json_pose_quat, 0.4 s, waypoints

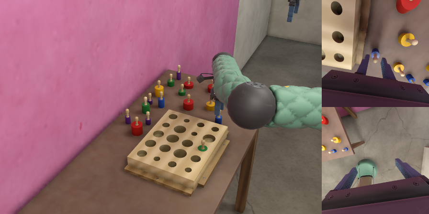R 635 -276 317, 0 0 -100, 14 -99 0, 110. L 699 250 71, -1 0 -100, 14 -99 0, 34. Camera 157 1380 942, 49 -66 -57, -81 -59 -1
{"right": {"position": [0.635, -0.276, 0.317], "rotation": [0.001, -0.998, -0.069, 0.001], "gripper": 0.110}, "left": {"position": [0.699, 0.250, 0.071], "rotation": [0.002, -0.998, -0.068, 0.003], "gripper": 0.034}}

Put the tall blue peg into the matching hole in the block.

{"right": {"position": [0.635, -0.275, 0.317]}, "left": {"position": [0.700, 0.250, 0.054], "rotation": [0.002, -0.998, -0.068, 0.002]}}
